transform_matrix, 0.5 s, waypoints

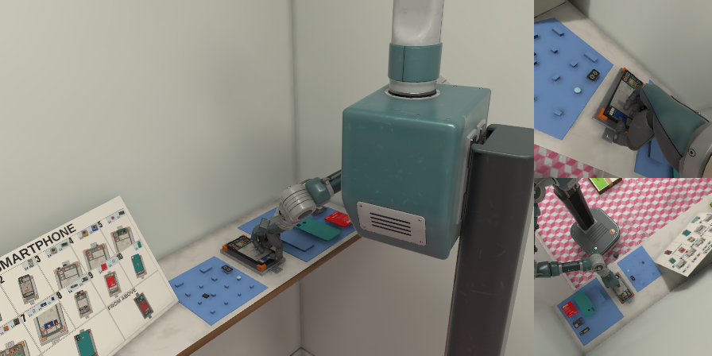R 485 -196 878, 0 0 -100, 98 -18 0, 14, tips 17 26 106, 17 67 107, 6 43 74, -10 40 66, -21 39 59. Base. Camera -190 711 1630, 54 -74 -41, -82 -57 -5
matrix: 0.180 0.984 -0.004 0.485 0.984 -0.180 0.005 -0.196 0.004 -0.004 -1.000 0.878; gripper: 0.014; thumb: 0.017 0.026 0.106; index: 0.017 0.067 0.107; middle: 0.006 0.043 0.074; ring: -0.010 0.040 0.066; little: -0.021 0.039 0.059
base: 0.000 0.000 0.000

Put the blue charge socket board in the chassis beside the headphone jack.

matrix: 0.178 0.984 -0.004 0.483 0.984 -0.178 0.004 -0.190 0.003 -0.004 -1.000 0.876; index: 0.017 0.067 0.108; little: -0.022 0.039 0.059
